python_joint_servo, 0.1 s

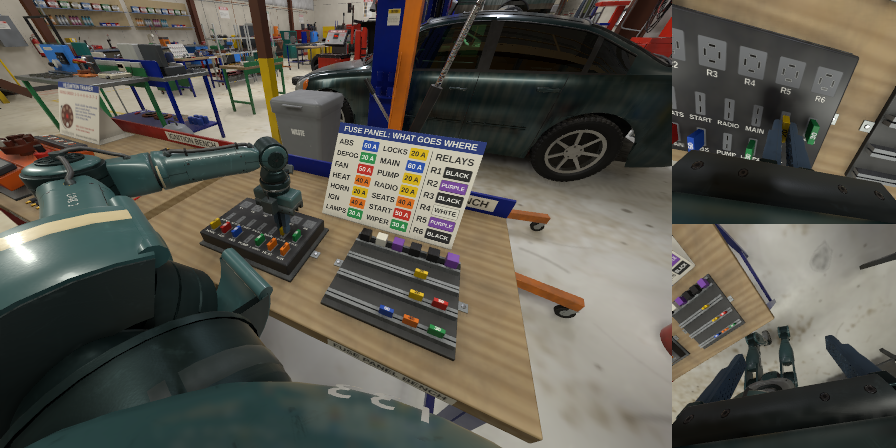R joints 153 35 -120 86 -42 105 -136, 393 -201 440, 0 0 -100, 0 -100 0, 110. L joints 119 95 -125 109 85 -86 33, 341 486 77, 0 1 -100, 31 -95 -1, 8. Torso joints 349. Base. Head 43 40. Camera 91 58 486, 56 52 -64, 68 -73 0
right.servo_j([2.671, 0.603, -2.093, 1.504, -0.731, 1.833, -2.367])
right.gripper.move(0.110)
left.servo_j([2.081, 1.656, -2.174, 1.894, 1.489, -1.500, 0.573])
left.gripper.move(0.008)
torso.move(0.349)
base.move(0.000, 0.000, 0.000)
head.move(0.751, 0.698)

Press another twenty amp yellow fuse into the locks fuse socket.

right.servo_j([2.669, 0.600, -2.093, 1.501, -0.731, 1.834, -2.367])
left.servo_j([2.065, 1.652, -2.187, 1.888, 1.488, -1.473, 0.572])
left.gripper.move(0.000)
head.move(0.749, 0.697)
